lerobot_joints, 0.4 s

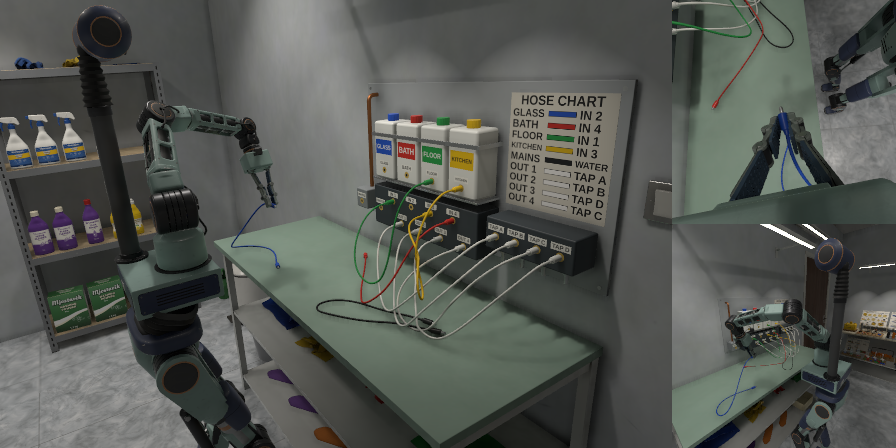R joints -86 52 -65 84 20 80 104, 419 285 266, 7 -46 -88, -99 -15 0, 14. Torso joints 400. Base. Camera -203 -1215 700, 48 82 -32, 85 -53 -6
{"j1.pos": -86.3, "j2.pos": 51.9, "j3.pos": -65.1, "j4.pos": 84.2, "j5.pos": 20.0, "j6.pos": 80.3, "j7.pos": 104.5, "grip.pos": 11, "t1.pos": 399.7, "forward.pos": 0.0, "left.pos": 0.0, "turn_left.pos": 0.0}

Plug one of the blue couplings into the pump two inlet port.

{"j1.pos": -86.9, "j2.pos": 41.3, "j3.pos": -69.0, "j4.pos": 88.8, "j5.pos": 10.4, "j6.pos": 75.4, "j7.pos": 89.0, "grip.pos": 6, "t1.pos": 399.4, "forward.pos": 0.1, "left.pos": 0.0, "turn_left.pos": 0.0}
